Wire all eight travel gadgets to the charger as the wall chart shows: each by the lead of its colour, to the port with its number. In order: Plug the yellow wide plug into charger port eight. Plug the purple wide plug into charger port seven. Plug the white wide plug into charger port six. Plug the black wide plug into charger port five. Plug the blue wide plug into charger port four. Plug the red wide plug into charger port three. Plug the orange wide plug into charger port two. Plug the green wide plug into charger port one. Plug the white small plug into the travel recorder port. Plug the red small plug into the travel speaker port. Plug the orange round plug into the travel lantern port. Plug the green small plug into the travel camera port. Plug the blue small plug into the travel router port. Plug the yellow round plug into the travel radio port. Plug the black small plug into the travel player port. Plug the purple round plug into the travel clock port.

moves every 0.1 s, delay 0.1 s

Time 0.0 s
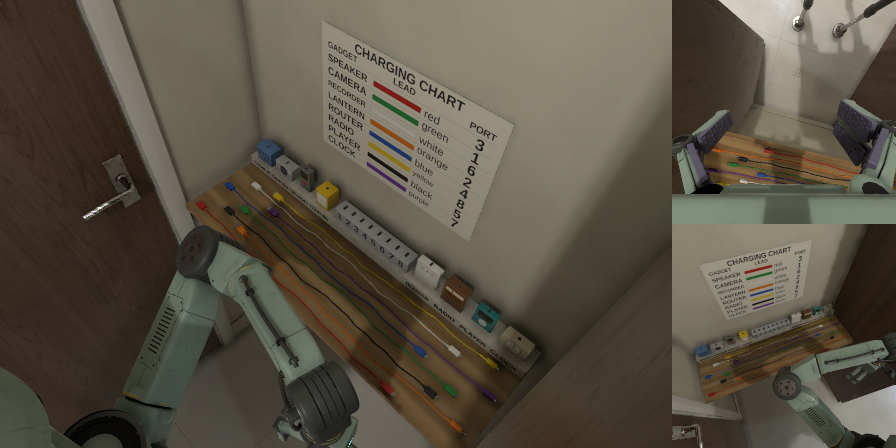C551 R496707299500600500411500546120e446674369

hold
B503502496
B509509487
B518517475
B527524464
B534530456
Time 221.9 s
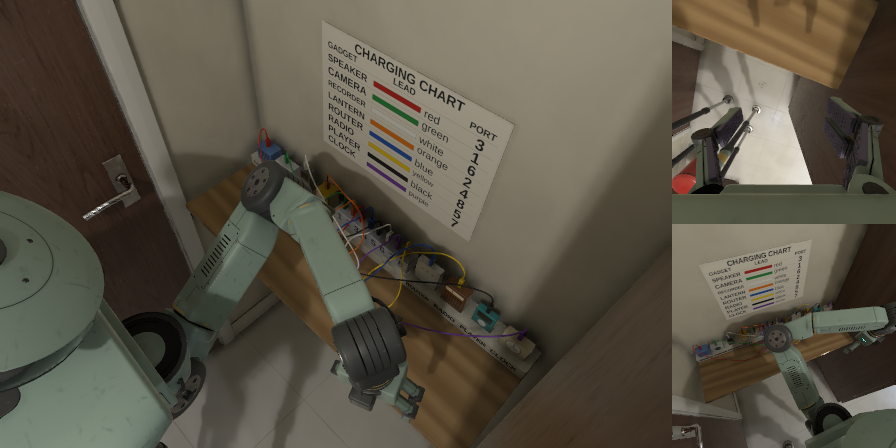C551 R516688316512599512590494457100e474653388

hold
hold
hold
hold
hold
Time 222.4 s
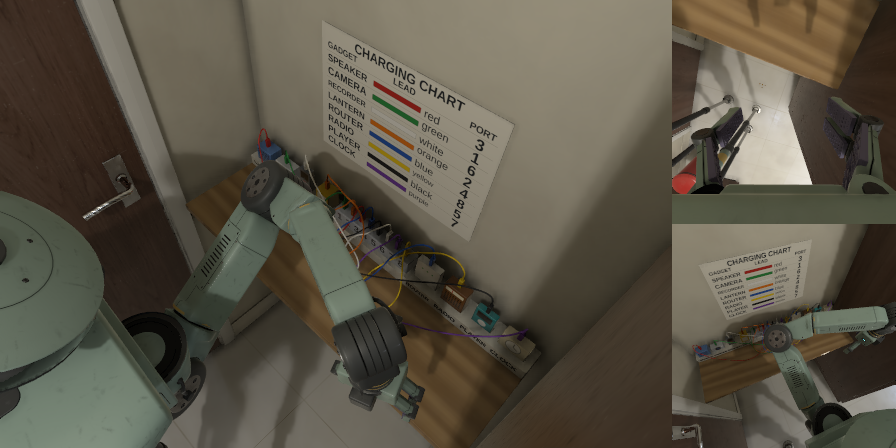C551 R516688316512599512590495458100e474653388

hold
hold
hold
hold
hold
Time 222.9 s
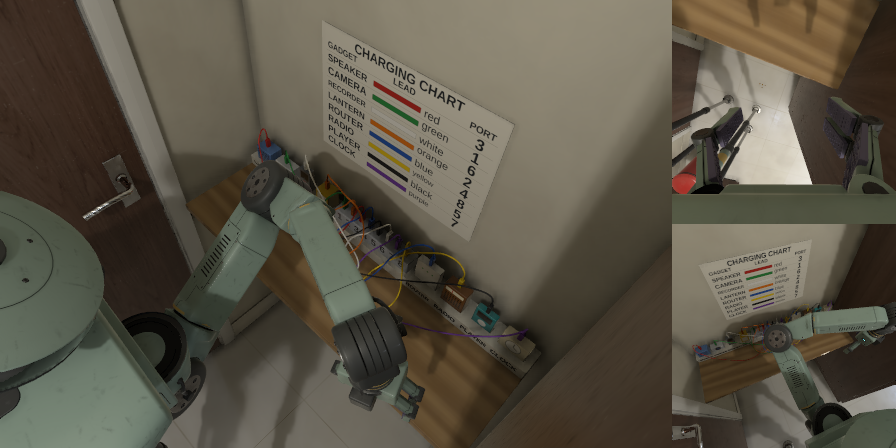C551 R516688316512599512590495458100e474653388

done
